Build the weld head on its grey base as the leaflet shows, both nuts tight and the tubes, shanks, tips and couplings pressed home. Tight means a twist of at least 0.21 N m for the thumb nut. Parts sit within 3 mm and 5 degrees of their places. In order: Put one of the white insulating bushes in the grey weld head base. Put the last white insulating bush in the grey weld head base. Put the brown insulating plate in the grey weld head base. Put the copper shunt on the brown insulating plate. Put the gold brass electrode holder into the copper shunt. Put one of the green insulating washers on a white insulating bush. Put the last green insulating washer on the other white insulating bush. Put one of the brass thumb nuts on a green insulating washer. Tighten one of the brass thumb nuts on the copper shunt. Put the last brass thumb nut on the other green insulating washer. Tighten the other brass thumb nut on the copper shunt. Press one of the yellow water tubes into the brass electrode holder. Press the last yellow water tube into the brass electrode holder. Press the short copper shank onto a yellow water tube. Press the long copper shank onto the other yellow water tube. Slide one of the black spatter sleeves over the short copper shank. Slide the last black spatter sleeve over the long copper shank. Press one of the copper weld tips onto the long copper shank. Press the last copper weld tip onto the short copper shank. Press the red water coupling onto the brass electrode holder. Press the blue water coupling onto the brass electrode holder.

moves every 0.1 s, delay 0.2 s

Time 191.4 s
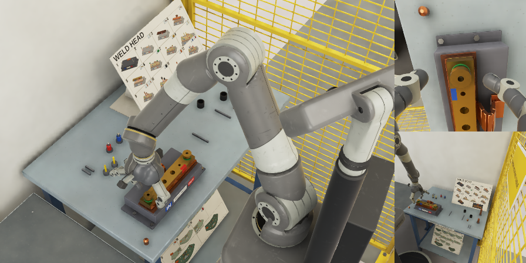C549 R465832477500600500415500552066t500448676i530625657m500537678r470624657e522683462

R500500499500448500500t500512500m500495500e508505518
R500500500499448500500t500512500
R500500501499448499500t500504500m500498500
R500500500500448500500t500503499i500498502m500494499r500498502
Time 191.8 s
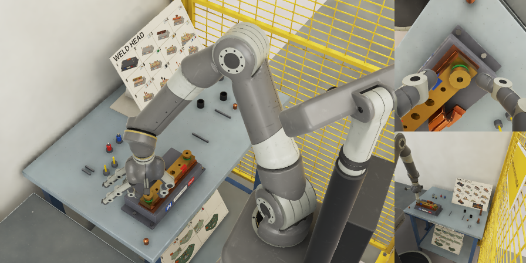C549 R465832477500600500404499473047t500460676i530625657m500530678r470624657e526685469

R500501499500449500500t500505500i500501500m500499500r500501500
R501500500500448500500t500504499i500500501m500496499r500500501
R500500500500448500500t500507499i500496504m500493498r500496503
R500500500500448500500t500501500i500499500m500501500r500500499
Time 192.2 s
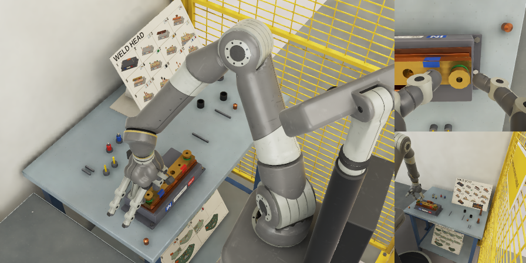C549 R465832477500600499454500411039t500465676i530625657m500527678r470625657e529687475

R500500500500448500500t500502500i500501499m500504501r500502498
R501500500500449500500e509509517
R501500500500449500500
R500502501500448500500t500501500
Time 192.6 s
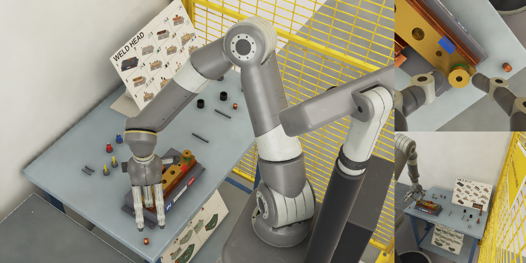C549 R465832476500600500534500406037t500468676i530624657m500528678r470625657e533691483

R500506500500448500500
R499507500500462500500
R500503500500485500500
hold
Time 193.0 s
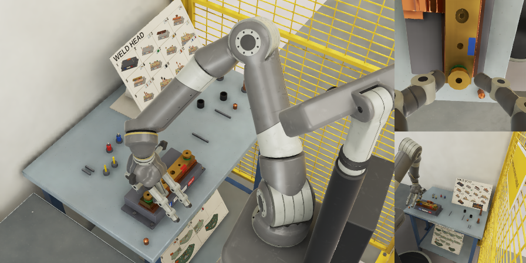C549 R465834477501600500588499453037t500468676i530625657m500529678r470625656e534695489

hold
R500500500500500500500m500499500
Rt500504500m500495500
hold
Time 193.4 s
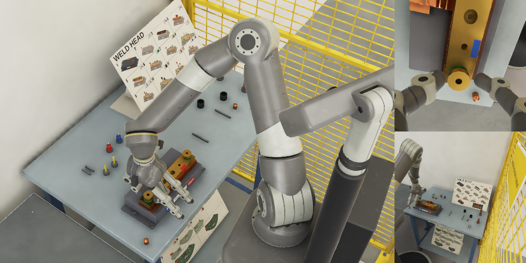C549 R465834477500600500589500455037t500468676i530625657m500529678r470625656e534696489

Rt500504500m500495500
Rt500504500m500495500
Rt500504500m500495500
Rt500499500m500495500
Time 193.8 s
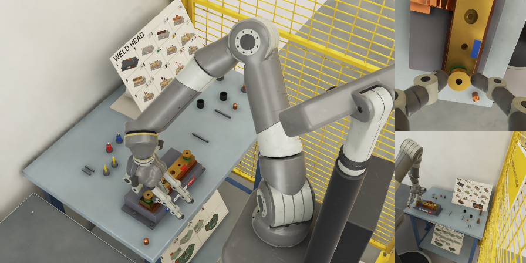C549 R465834477500600500589500455028t500472676i530625657m500523678r470625656e534696489

Rt500504499i500499501m500492497r500499501
Rt500514495i500494505m500478490r500495505
Rt500524491i500493506m500466483r500493506
Rt500525489i500493506m500464481r500493506
R500499500500512500500t500525490i500492506r500492506
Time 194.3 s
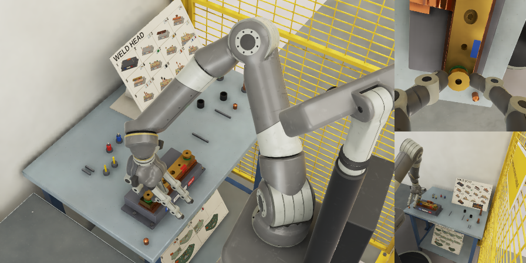C549 R465834477501600500589499455023t500474675i530621660m500520677r470622660e534696489

R500499500500531500500i500492506m500464482r500492506
R500499500500542500500i500492506r500492506
R500499500500544500500i500492505r500492505
R500499500501544500500i500492505r500492505e495493489
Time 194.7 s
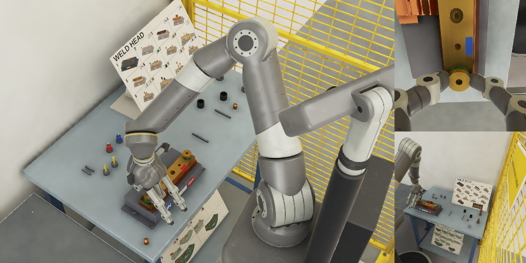C549 R465834477500600500564499423022t500475675i530612667m500520677r470612667e533694486

R500499500501544500500i500493504r500492505
R500499500500543500500i500493504r500492505
R501499500500544500500i500494503r500493504
R501499500500544500500
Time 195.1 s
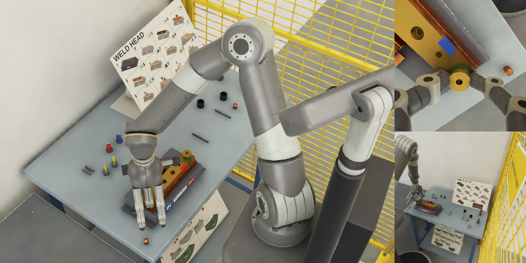C549 R465834477500600500501500400022t500475675i530603672m500520677r470603673e530691481

R501499500500543500500i500496502
R501499500500543500500i500496502r500498501
R501499500500544500500
R501499500500544500500
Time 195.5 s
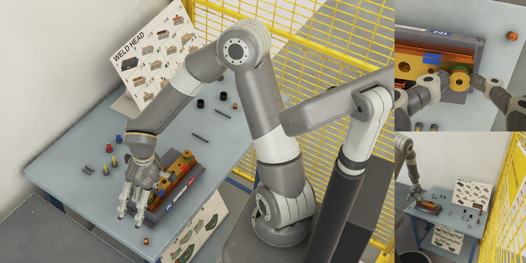C549 R465834477500600499437499422022t500475675i530598675m500520677r470599675e527688475

R501499500500544500500
R501499500500544499500
R501499500500544499500
R501499500500544500500
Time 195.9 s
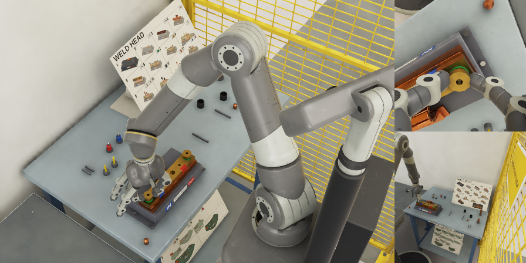C549 R465834477500600500402500480022t500476675i530596676m500520678r470598675e524686469

R501499500500543500500e496497490
R501499500500543499500
R501499500500544499500
R501499499500544500500
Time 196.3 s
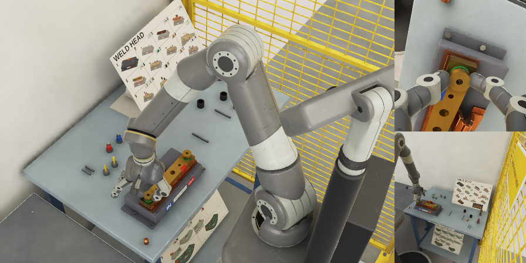C549 R465834477500600500412500547022t500475675i530596676m500520678r470598675e521685464

R501499499500544500500
R501499499500532500500
R501499499500513500500
hold
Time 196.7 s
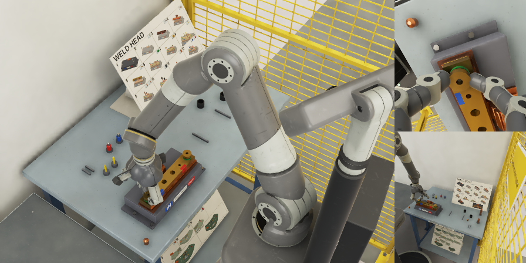C549 R465834477499600500455500589022t500476675i530596676m500520678r470598675e519684459

hold
R501500499t500517494i500499500m500473488
Rt500505499i500499500m500492498
Rt500499500i500501500m500501500
R500499499t500498500i500501500m500502500
R500499500t500496500m500502500
R500499500500496499500t500495500i500501499m500504500r500502499
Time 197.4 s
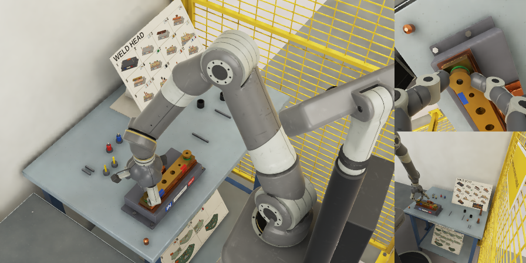C549 R465834477499600500457499590025t500474675i530596676m500523678r470598675e519684459

R500499500500477499500t500494500i500515492m500506499r500514492
R500500500500457500500t500497500i500517490r500516490e507502514
R500501500500449500500i500516490m500503500r500515490
R500500500500448500500i500508494r500512491
